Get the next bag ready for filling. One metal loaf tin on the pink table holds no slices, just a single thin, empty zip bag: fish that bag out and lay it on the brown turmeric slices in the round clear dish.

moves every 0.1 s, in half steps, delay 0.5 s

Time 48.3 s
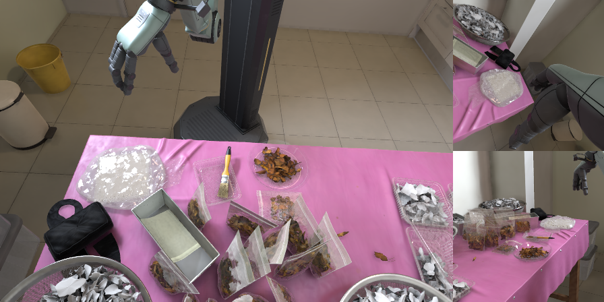C555 R458610381500600500422500438115t519487648i527625649m505626650r484626645e488618459

hold
R502500486t500503501i500496501m500496500r500496500
R504500466498498501500t500507501i500493501m500493500r500493500
R509502444494498502500t500510501i500491500m500490500r500490500
R511502424493498503500t500511500i500491500m500490500r500490500
R512502413493496503500t500510500i500490500m500489500r500490500
R513502408491494505500t500510500i500490500m500489500r500490500
R515502406489494506500t500510500i500490500m500489500r500489500
R515502406488494504500t500511500i500490500m500490500r500489500
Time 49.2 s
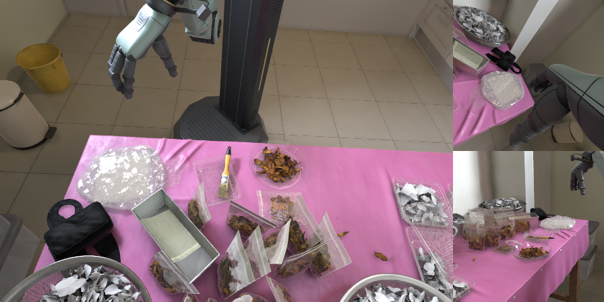C555 R459610374499600498422498437104t520495649i527617650m505619650r484619645e488617455

R513502405488494504500t500504500i500498500m500499500r500494500
R513502405487494506500t501516499i500491499m500496499r500496500
R513502405487494506500t500499500i500498500m500497500
R513502405487494506500t499500500i500498500
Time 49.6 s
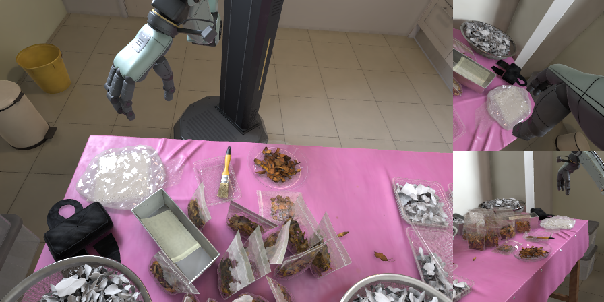C555 R462611354496600493425492434078t520507649i527604650m505604650r484605645e490613445

R513504405487496506500t499496500
R512508406487496506500
R512514406488494504500
R512522409490494503500
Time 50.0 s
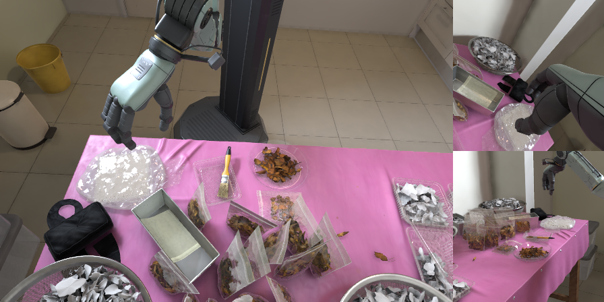C555 R464612332493599485428484432058t520520649i527595650m505598649r484598645e491608436

R508534417490496503500
R504548428491498502500
R502552448
R496550470496498501500
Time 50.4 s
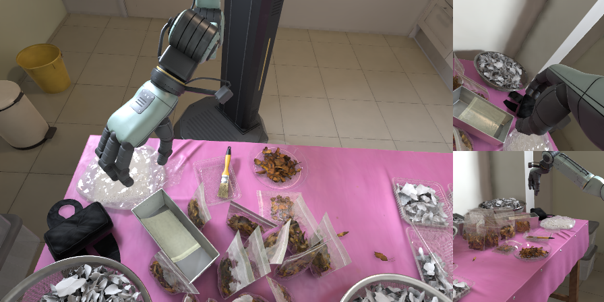C555 R467614311489597478432476431062t519516649i527597650m505597650r484598645e492601426

R497536487
hold
R498502501
R498500501
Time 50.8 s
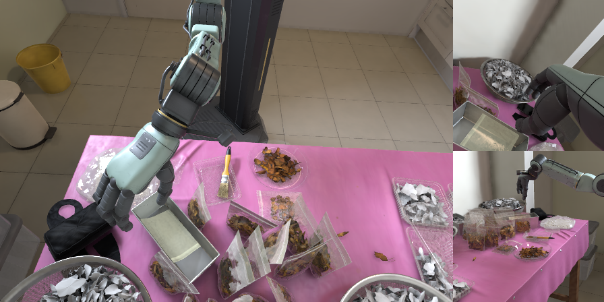C555 R468623295488596473433473431062t519516649i527597650m505597650r484598645e492594418

hold
R500512500502500499500t500504500i500496500m500496500r500496500
R501534502505500496500t500507500i500493500m500493500r500493500
R502554503506500495500t500510500i500490500m500490500r500490500
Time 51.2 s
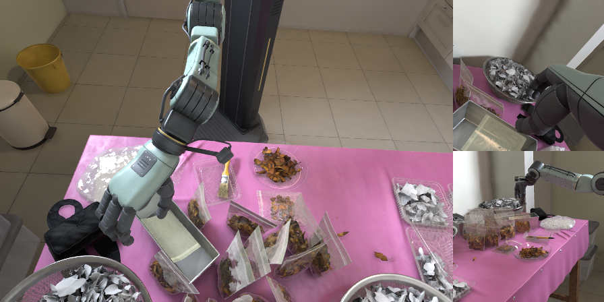C555 R467628293488595472434472431062t519516649i527597650m505597650r484598645e492594418

R502568503507500492500t500511500i500489500m500489500r500489500
R504576502507500492500t500510500i500489500m500489500r500489500
R502576503506498495500t500510500i500489500m500489500r500489500
R504566505505498496500t500510500i500495500m500495500r500495500
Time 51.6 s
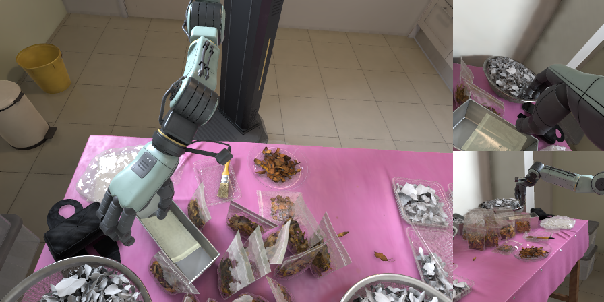C555 R467631293490596474433473430055t519519649i527593650m505593650r484594645e492594418

R502554503503500495500t500503500i500495500m500495500r500495500
R501542502t500503500m500497500
R498536501t500504499i500496499m500498499
R498528501t501514496i500492497m500496498
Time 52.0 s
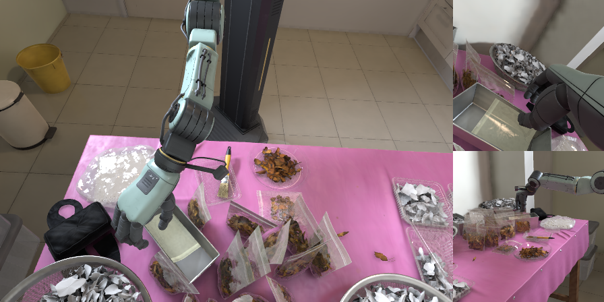C555 R468648294494598479433481429029t519532649i527579650m505579650r484580646e491592417

R496518498t500501500i500499500m500499500r500499500
R495512497t501505499i500497500m500498500r500495500
R493506495t501509497i500495498m500497499r500494500
R493504495t500496501i500503500m500501500r500501500
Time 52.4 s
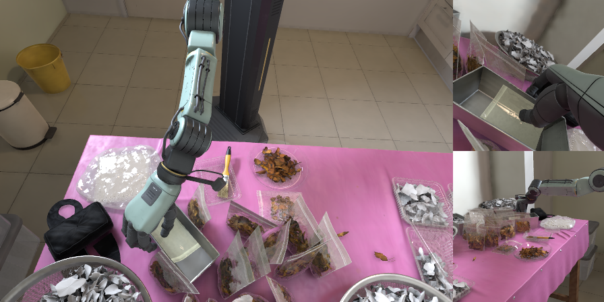C555 R469658294497598480432483428018t519538649i527574650m505575650r484575646e491590415

R493502495t499491502m500502501
R495500497t499489503i500506502
R496496495t500496501i500502501
R496492495498500504500
